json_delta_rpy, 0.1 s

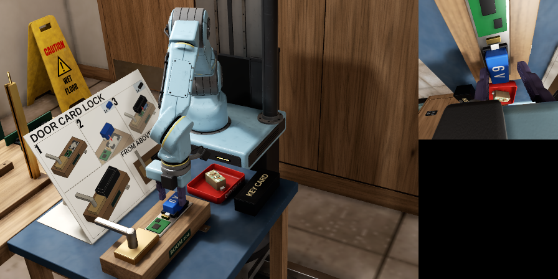R 603 261 860, 0 1 -100, 1 -100 -1, 46. Camera 1418 889 1626, -72 -47 -51, -51 86 -6

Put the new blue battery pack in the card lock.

{"arm": {"position": {"x": -8.2, "y": 6.7, "z": 13.2}}}
